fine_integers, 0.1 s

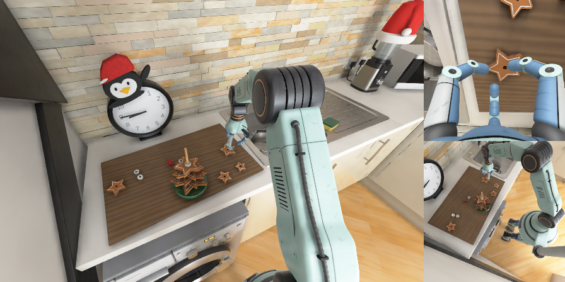R 519 -217 968, -1 0 -100, 49 87 0, 40, tips 0 -19 139, 29 17 139, -28 16 138. Base. Camera 45 170 1539, 64 -36 -68, -49 -87 0
51897,-21651,96753,-7975,-30278,-23,4017,0,-1878,13914,2851,1664,13881,-2814,1618,13830,0,0,0

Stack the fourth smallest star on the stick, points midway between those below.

51898,-21649,96755,-7972,-30279,-25,3780,0,-478,13614,3350,1864,14181,-3214,1918,14130,13,-14,-1
